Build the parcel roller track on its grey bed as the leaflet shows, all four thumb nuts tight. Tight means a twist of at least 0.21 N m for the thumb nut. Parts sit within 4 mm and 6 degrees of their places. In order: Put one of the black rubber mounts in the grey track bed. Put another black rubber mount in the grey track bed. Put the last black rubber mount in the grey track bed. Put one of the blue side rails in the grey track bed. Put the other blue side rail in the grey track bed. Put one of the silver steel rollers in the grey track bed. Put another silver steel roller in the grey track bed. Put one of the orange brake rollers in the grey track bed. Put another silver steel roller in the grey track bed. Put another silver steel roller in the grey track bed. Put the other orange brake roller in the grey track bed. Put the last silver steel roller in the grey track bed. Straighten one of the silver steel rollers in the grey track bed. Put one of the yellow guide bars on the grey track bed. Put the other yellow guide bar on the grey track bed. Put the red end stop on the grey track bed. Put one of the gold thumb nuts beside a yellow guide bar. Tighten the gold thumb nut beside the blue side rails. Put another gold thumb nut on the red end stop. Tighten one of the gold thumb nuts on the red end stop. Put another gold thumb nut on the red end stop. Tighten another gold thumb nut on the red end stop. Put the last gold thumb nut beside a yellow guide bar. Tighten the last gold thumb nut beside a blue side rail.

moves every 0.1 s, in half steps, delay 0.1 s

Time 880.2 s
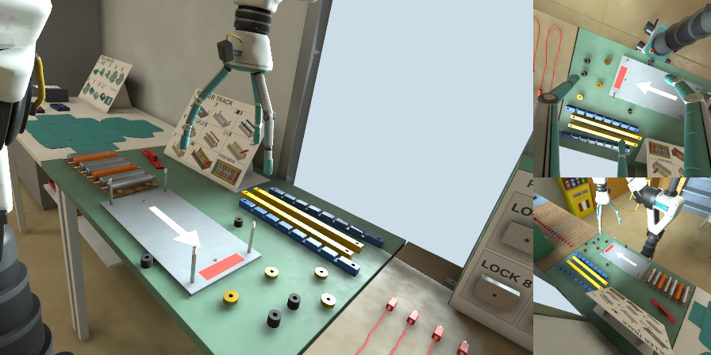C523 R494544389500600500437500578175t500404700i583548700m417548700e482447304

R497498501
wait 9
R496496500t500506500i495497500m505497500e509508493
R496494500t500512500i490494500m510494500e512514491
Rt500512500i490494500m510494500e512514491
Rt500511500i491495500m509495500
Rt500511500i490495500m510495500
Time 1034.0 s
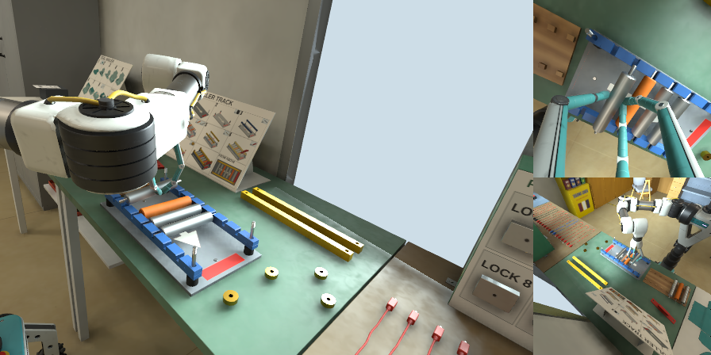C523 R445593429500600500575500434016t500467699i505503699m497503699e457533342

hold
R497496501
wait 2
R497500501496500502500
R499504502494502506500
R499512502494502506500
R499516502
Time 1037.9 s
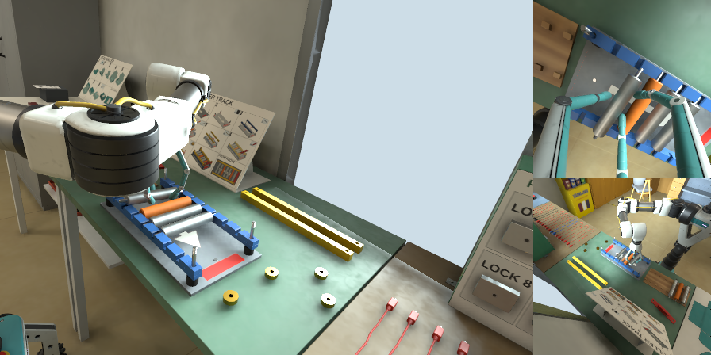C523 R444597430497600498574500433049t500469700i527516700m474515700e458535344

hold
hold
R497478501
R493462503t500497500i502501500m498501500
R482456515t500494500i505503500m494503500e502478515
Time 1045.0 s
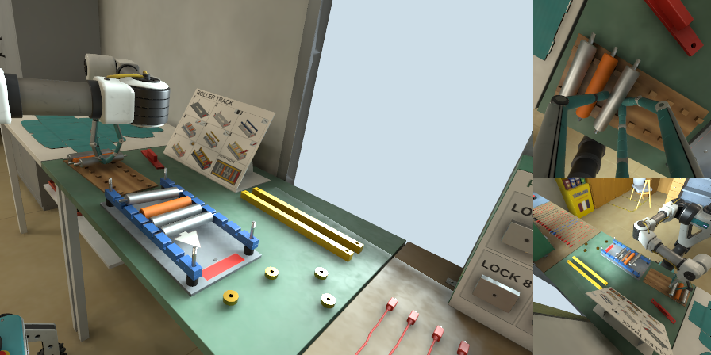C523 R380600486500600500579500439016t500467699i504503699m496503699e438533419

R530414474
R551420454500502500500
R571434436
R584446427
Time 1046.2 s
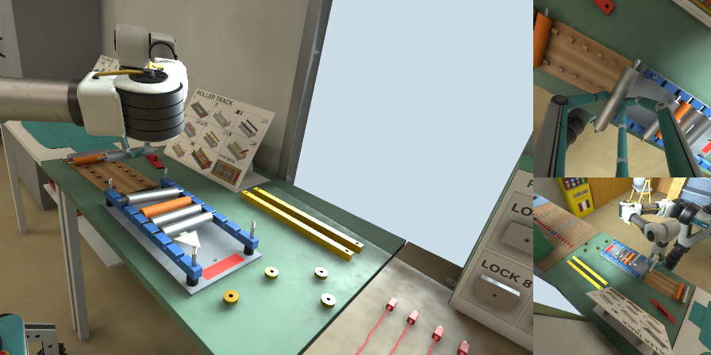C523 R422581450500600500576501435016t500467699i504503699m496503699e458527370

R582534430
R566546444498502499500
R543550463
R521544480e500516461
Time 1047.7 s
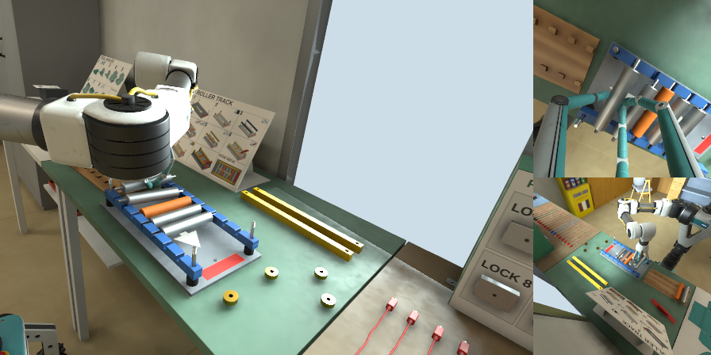C523 R436594437499600499575500434016t500467699i504503699m496503699e459534353

R497522501
R498522499
R497520501
R497518501
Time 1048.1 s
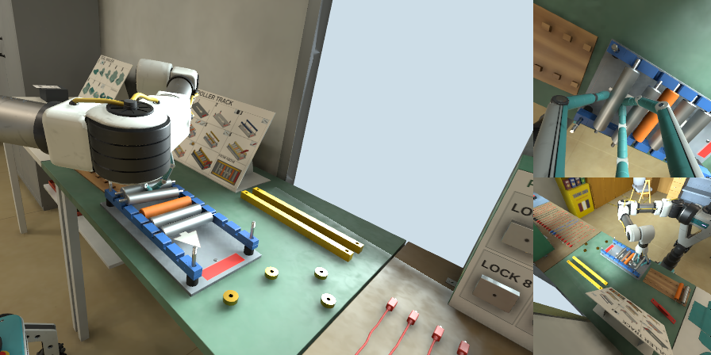C523 R436598437499600498575500434016t500467699i504503699m496503699e459535353

R497514501
R497510501
hold
hold
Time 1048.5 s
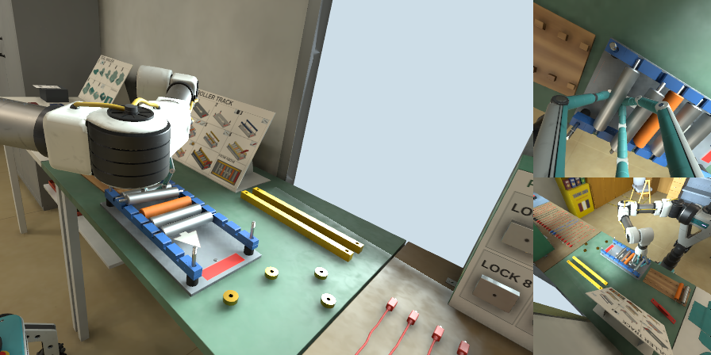C523 R436601437499600498575500434016t500466699i504503698m496503699e459537353

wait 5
R497498501t500508499i490494496m510494496
R496498500t500499500i500500501m500500501
R495496501i501500500m499501500
Rt500499500i501500500
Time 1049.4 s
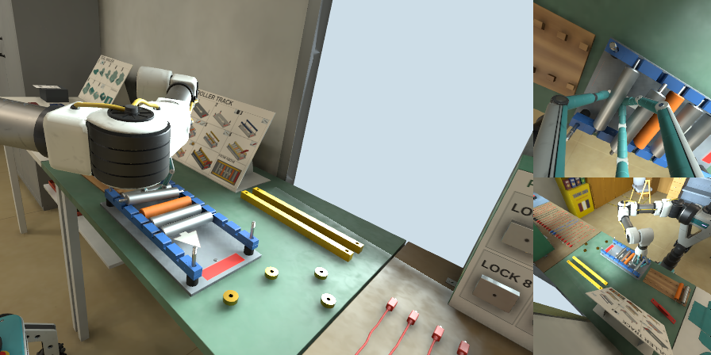C523 R436601437499600498575500433019t500465699i505504700m495504700e459537353

R493494503t500498500i501500499m498500499
R493492503t500497500i502501499m497500499
R493488503t500492500i512506499m488506499
R493484503t500494501i520509500m481509500
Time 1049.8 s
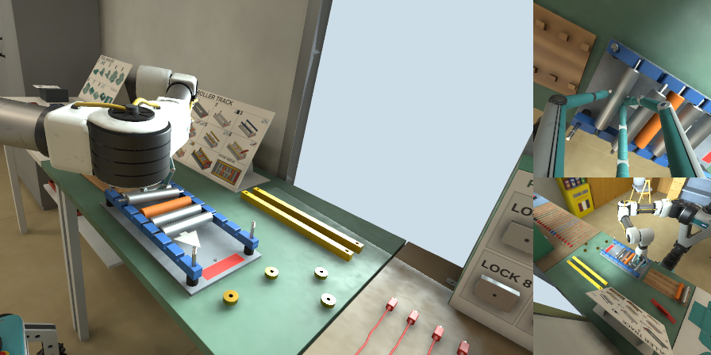C523 R436600438499600498575500434029t500461699i509507699m491507699e459536354

R495482501t500498500i522511500m477511500
R496484502t500502501i511506501m489506501
R497488501t500504500i502501500m498502500
Rt500504500
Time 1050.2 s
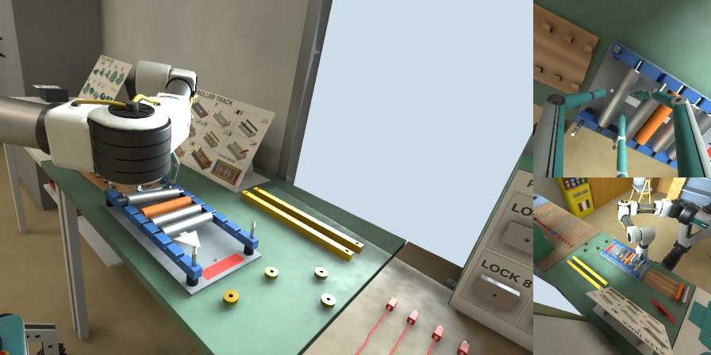C523 R435598438499600498575500434057t500460700i528516699m472516699e459535354

Rt500504500i498499500m502499500
Rt500504500
Rt500504500
Rt500504500
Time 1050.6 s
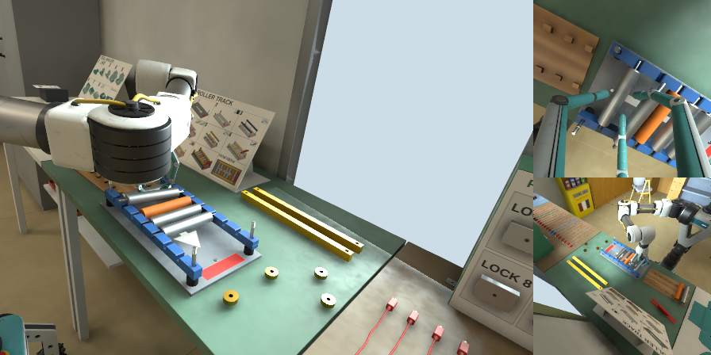C523 R435598438499600498575500434051t500465700i526515699m474515699e459535354

R497494501t500505500
R497480501
R493464503t500497500i504502500m496502500
R481458512t500494500i506503500m494503500
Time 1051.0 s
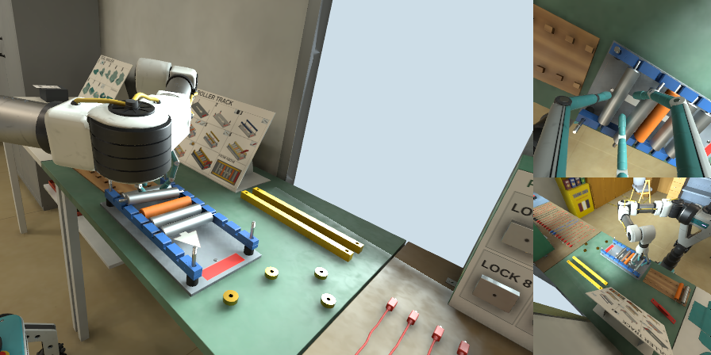C523 R435595438499600499575500433049t500469700i527515699m473515699e459534355

R463464527500498500500
R439474547
R420482566501498498500t500499500
R405488576501498498500e490486599
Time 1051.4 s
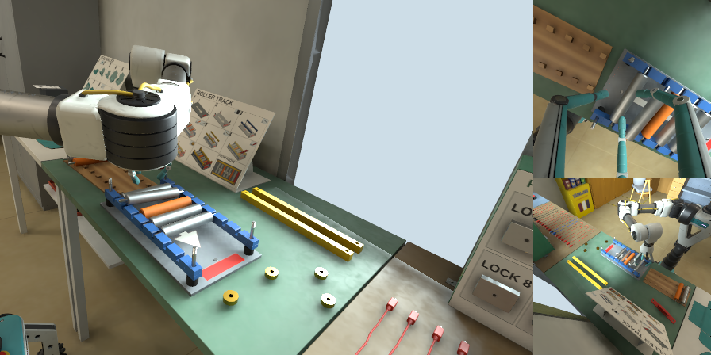C523 R427590445499600499575500434060t500464699i532518699m468518699e459532365

R400492580e483486606
R399494579500496500500e476492609
R399496579
R399500579503496499500
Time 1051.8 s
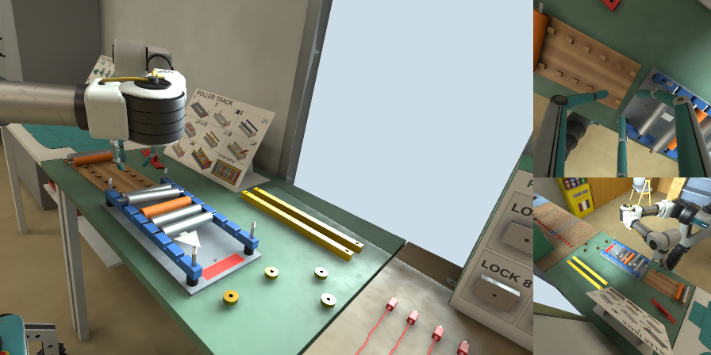C523 R410589460499600498577499436060t500463699i532518699m468518699e455530386

R399500579
R399502579503498499500
R399504579502498501500
R399506579502496501500
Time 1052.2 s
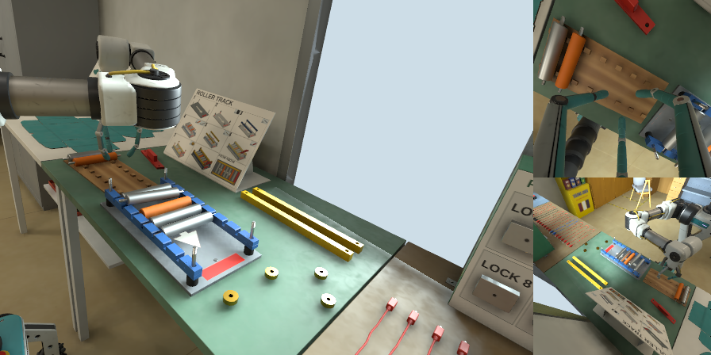C523 R390590477500600499578500437060t500463699i532518699m468518699e446529407

R400508580
R407510573503498499500
R419512565503498499500
R439514547
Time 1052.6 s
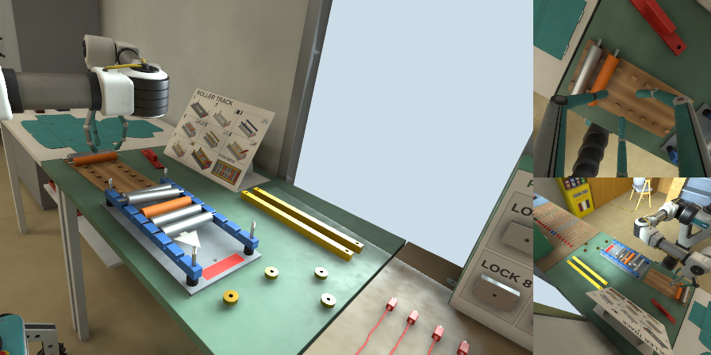C523 R376592489500600499579500438060t500463699i532518699m468518699e435529423

R457516533
R476510516
hold
hold
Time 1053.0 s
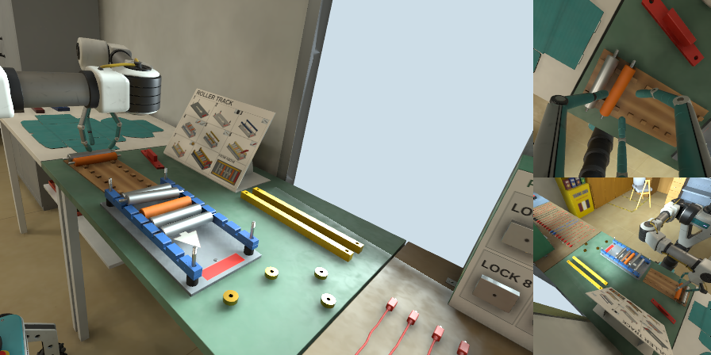C523 R371594493500600500579500438060t500463699i532518699m468518699e430530428

hold
hold
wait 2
R498518499
R498534499
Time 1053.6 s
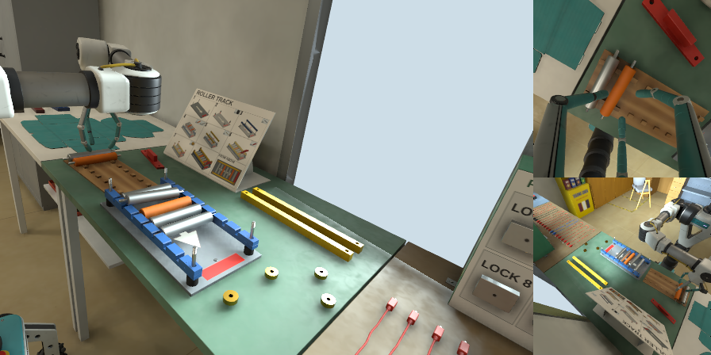C523 R371594493500600500579500438060t500463699i532518699m468518699e431531427

R498542499
R498536499
R497532501
R497528501
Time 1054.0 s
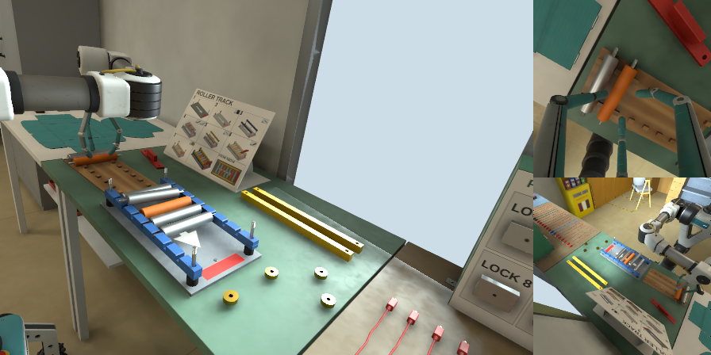C523 R371601493500600500579500439060t500463699i532518699m468518699e431534427

R497528501
R497526501
hold
R497506501
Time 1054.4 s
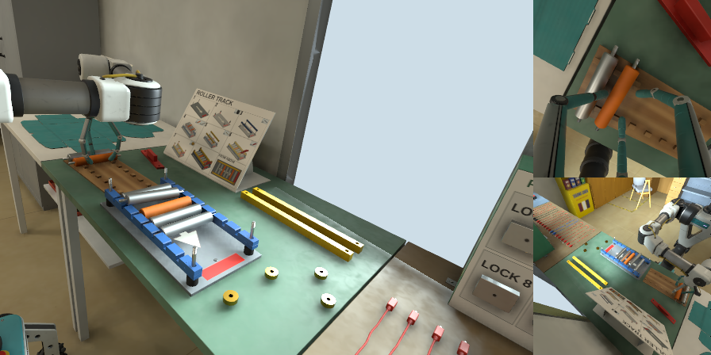C523 R371606493500600500579500438060t500464699i532518699m468518699e431537427

R497500501
Rt500502500i498499500m502499500
Rt500505500i496498500m504498500
hold
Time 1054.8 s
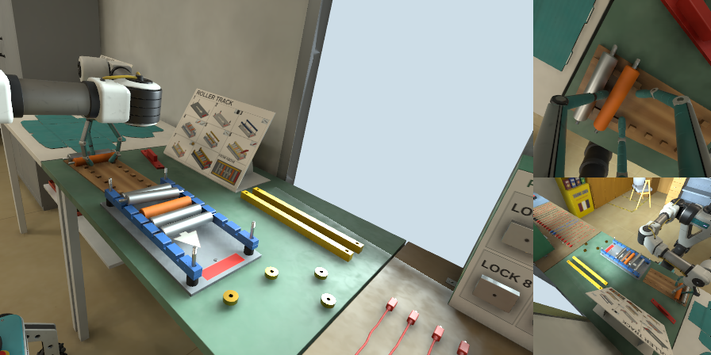C523 R371606493500600500579501439056t500466699i530517699m470517699e431537427

Rt500499500i496498500m504498500
Ri496498500m504498500
Ri496498500m504498500
Ri496498500m504498500
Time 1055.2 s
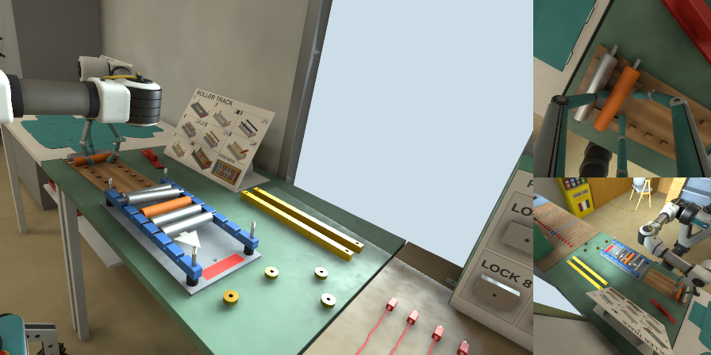C523 R371607493500600500579500438050t500465699i525515699m475515699e431537427

Ri496498500m504498500
Ri496498500m504498500
Ri496498500m504498500
Ri497498500m503498500
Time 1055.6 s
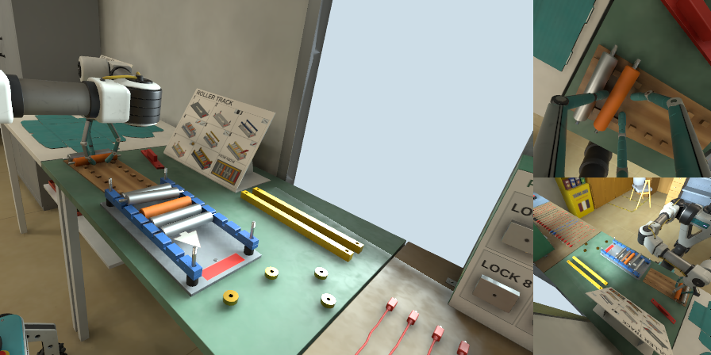C523 R371607493500600500579500438042t500464699i520512699m480512699e431537427

Ri497498500m503498500
Ri497498500m503498500
Ri497498500m503498500
Ri497498500m503498500
Ri497498500m503498500
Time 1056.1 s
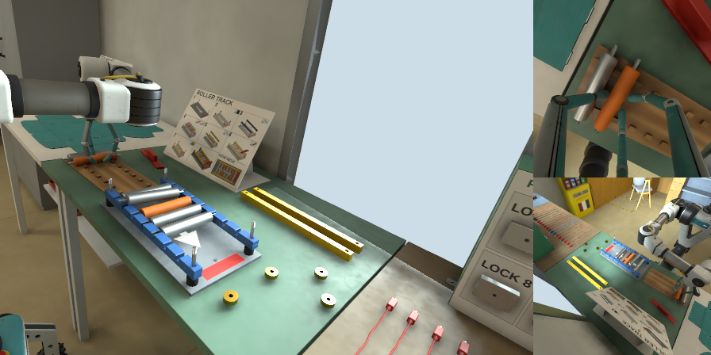C523 R371606493500600500579500438036t500465699i516509699m484509699e431537427

Ri497498500m503498500
Ri497498500m503498500
Ri497498500m503498500
Ri497498500m503498500
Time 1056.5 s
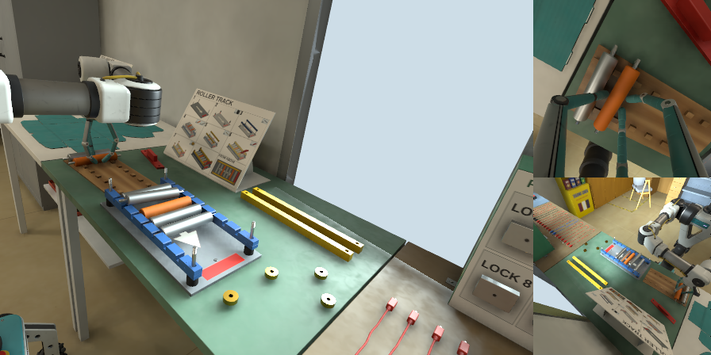C523 R371606493500600500579500439030t500465699i512507699m488507699e431537427

Ri497498500m503498500
Ri497498500m503498500
Ri497498500m503498500
Ri496498500m504498500
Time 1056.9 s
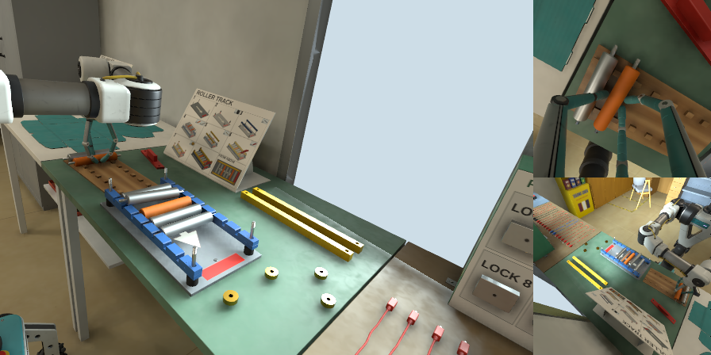C523 R371606493500600500579500438024t500464699i509505699m491505699e431537427

Rm504498500
Ri501501500m504498500
Rm504497500
Rt500503499i496497498m504497498
Rt500510498i487492495m511493494
